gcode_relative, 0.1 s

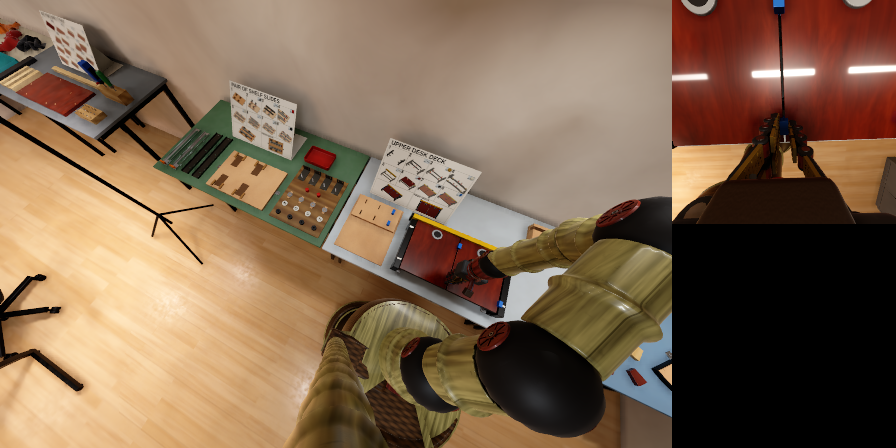R 386 -140 112, 0 0 -100, 0 -100 0, 13. Base. Camera 29 216 1053, 36 18 -92, 44 -90 0

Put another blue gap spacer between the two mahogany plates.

G91 G1 X0.0 Y0.0 Z0.0 A0.0 B0.0 C0.0 S0.0
